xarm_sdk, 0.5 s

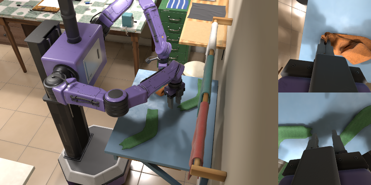R 550 -27 882, 6 -4 -100, -62 -78 0, 40. L 433 261 797, 0 0 -100, 17 -99 0, 5. Base. Camera 648 -963 1865, -21 69 -70, 97 26 -3
right.set_servo_cartesian([550.2, -26.7, 881.7, 180.0, -4.1, -38.3])
right.set_gripper_position(363)
left.set_servo_cartesian([433.3, 261.2, 796.8, 180.0, -0.1, 9.9])
left.set_gripper_position(44)
base.move(0.0, 0.0, 0.0)

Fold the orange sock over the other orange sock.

right.set_servo_cartesian([550.6, -26.6, 881.4, 179.9, -4.0, -38.3])
left.set_servo_cartesian([433.6, 255.2, 818.8, 179.9, -0.1, 8.8])
left.set_gripper_position(0)
